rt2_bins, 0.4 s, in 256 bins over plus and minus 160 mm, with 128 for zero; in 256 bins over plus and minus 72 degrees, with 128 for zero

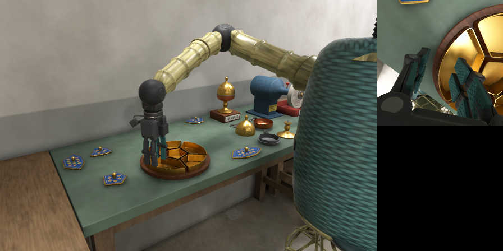R 634 14 82, 1 -1 -100, -10 -100 1, 45. Base. Camera 219 733 499, 35 -87 -34, -93 -37 -1

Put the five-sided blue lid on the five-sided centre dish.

0 191 156 145 129 128 83 153 128 128 128
